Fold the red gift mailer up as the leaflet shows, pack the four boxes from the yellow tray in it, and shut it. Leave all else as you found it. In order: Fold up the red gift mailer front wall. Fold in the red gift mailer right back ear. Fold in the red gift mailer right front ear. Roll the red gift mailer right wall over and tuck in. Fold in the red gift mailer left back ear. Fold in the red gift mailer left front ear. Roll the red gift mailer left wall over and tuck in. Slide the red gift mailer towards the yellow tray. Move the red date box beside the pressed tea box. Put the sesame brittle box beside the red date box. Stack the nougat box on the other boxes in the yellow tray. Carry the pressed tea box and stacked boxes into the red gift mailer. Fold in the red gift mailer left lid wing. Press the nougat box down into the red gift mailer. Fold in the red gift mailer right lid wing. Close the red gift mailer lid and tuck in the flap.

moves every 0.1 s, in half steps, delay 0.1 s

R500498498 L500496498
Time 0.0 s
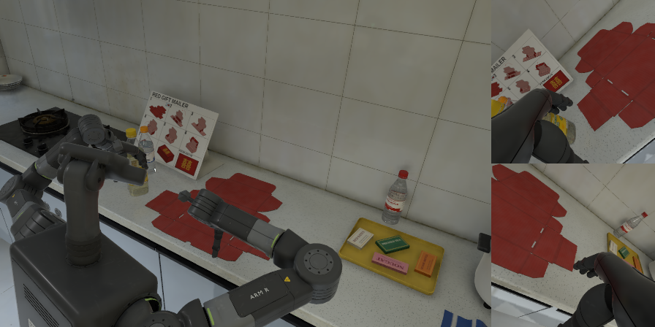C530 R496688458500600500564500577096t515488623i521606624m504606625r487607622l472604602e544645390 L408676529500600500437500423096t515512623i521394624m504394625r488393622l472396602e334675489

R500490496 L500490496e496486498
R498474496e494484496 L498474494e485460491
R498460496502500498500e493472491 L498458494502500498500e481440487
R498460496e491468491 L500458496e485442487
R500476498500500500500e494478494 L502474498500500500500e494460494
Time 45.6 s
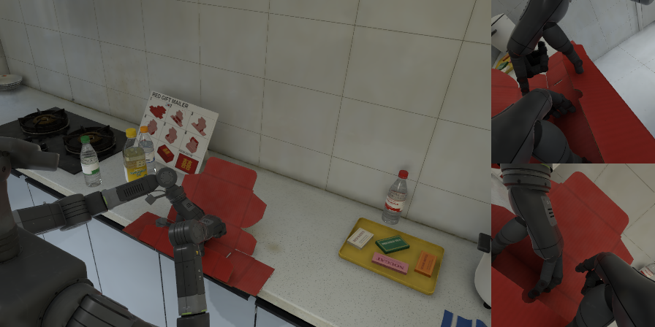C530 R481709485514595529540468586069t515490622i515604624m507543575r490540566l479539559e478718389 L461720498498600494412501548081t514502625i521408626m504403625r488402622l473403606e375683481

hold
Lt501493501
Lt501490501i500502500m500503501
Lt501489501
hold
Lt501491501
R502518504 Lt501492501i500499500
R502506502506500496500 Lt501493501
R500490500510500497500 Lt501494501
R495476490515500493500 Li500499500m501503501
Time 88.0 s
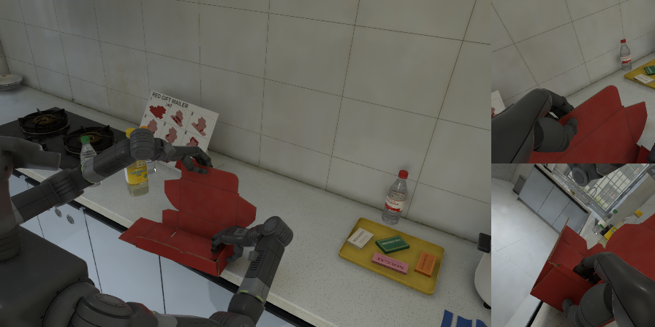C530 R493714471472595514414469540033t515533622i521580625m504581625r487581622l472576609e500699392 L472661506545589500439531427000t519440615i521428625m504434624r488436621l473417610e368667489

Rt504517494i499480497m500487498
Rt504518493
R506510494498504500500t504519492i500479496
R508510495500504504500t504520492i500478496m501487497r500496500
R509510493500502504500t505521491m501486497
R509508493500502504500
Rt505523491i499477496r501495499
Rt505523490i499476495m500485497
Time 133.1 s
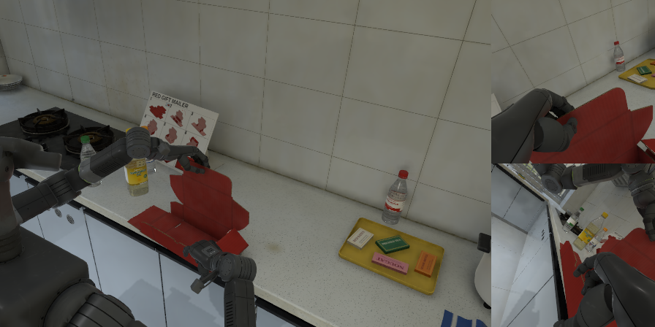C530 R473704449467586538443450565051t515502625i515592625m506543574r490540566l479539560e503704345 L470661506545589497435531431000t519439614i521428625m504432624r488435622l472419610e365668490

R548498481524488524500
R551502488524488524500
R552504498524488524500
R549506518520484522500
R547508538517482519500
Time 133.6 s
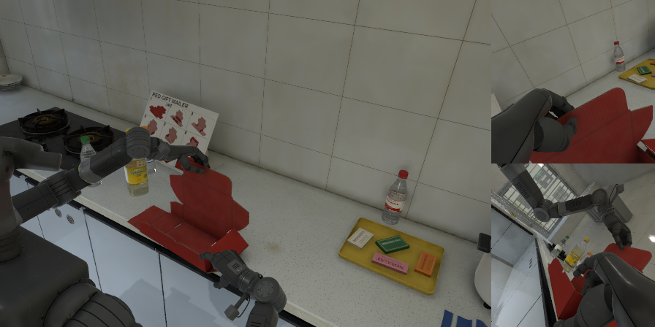C530 R486704446445566551451425545051t515502625i515592625m506543574r490540566l479539560e496711349 L470661506545589497435531431000t519439614i521429625m504432624r488435622l472419610e365668490

R544508551511482515500 Li499520494r500501500
R542506557507486511500
R534504557504492504500
R524502552 Lr500500501
R511502545
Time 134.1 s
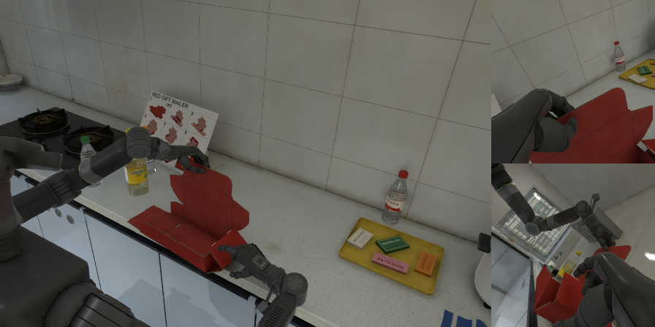C530 R497705460432555549455417532051t515502625i515592625m506543574r490540566l479539560e499709371 L470661506545589497435531431000t519439614i521429625m504432624r488434622l472419610e365668490

R501502540 Lr500498500
R490500531 Lt500482486i499519495m501515494r500500499
R482498523e499496512
R477496518 Lm500515494r500505498
R475490516498500498500
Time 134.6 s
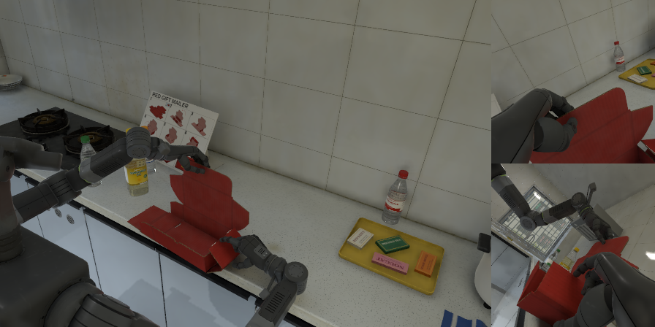C530 R495706468433556548455417533051t515502625i515592625m506543574r490540566l479539560e498707377 L470661506545589497435531431000t519439614i521429625m505432624r488434622l472419610e365668489

R475486514496500496500 Lt500482485m500516493r500502500
R477480514495500492500
R475478516493500489500t500500499
R471482518491500487500 Li500520494r500499500
R473486518493500487500
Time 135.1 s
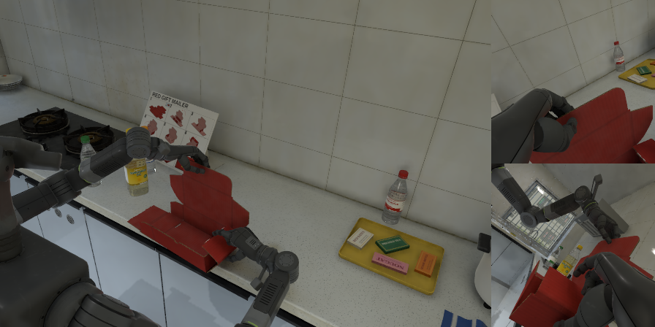C530 R489703472436562545449422536052t515501624i515592625m506543574r490540566l479539560e499706379 L470661506545589497435531431000t518439614i521429625m504432624r487435622l472419610e365668489

R473490518493500487500
R475494516493500489500t501502500 Lt499482486i499519495m500515494r500504499
R479496514495500492500
R485498509t500503501 Lt500482486r500501500
Rt500503501 Lm501516493r500499500
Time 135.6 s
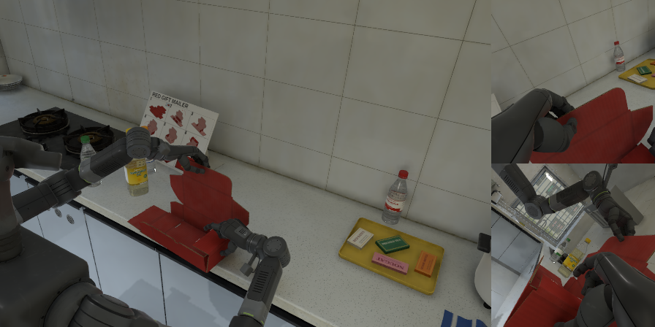C530 R484702476442570541443429541052t515500624i515592625m506543574r490540566l479539560e500704381 L470661506545589497435531431000t518439614i521429625m504432624r487435622l472419610e365668489

hold
R498498500t500503500
Lm500515494r501504499
R498498500498500500500t500501500i500495500
R496504498494502494500t499500500i500493500 Lr500502500
R496508496491502487500i500493500 Lr500499500
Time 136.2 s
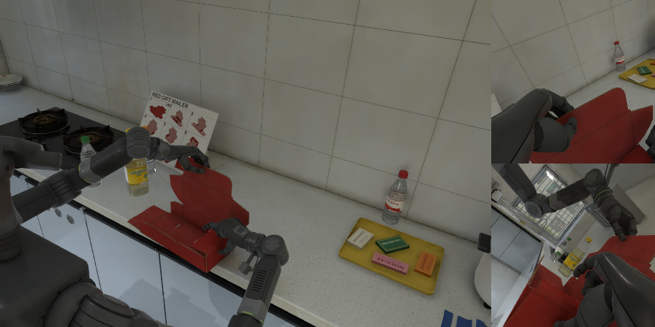C530 R484702476443571541442430542050t515501624i515589625m506543574r490540566l479539560e500704381 L470661506545589497435531431000t519439614i521429625m505432624r488435622l472419610e365668489

R498510498489500487500i500494500
R500508500491500489500t501500500i500494500
R498508500493500489500i500494500 Lt499483487r500505498
R498506498493500487500i500495500
R498506500493500489500i500495500 Lt500482486r500503500
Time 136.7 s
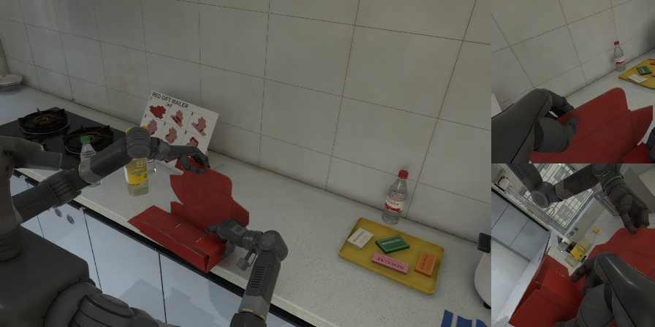C530 R484705476451580535436439547046t515501624i515580625m506543574r490540566l479539560e502702381 L470661506545589497435531431000t519439614i521429625m505432624r488435621l472419610e365668489

R498506500493500489500i500495500
R498506500491500487500 Lr500501500
R498504500489500483500i500496500 Lr500497501
R498504500487500481500t500505501i500497500
R498506500485500481500t500509501i501492499m500500498r500501498l500500498 Lr500499500
